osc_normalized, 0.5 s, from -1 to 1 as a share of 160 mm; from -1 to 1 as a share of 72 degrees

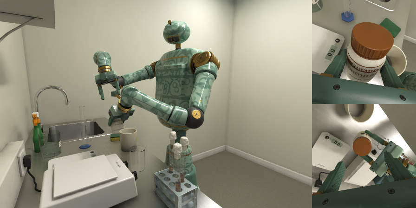R 457 -21 322, -7 37 -93, -80 54 27, 79. L 449 30 185, 11 -67 -73, -98 -17 0, 61. Camera 697 823 406, -52 -84 -15, -85 53 0

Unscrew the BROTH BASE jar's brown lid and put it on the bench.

[0.001, 0.038, -0.115, 0.000, 0.000, 0.000, -0.44, 0.000, 0.000, 0.000, 0.000, 0.000, 0.000, 0.06]
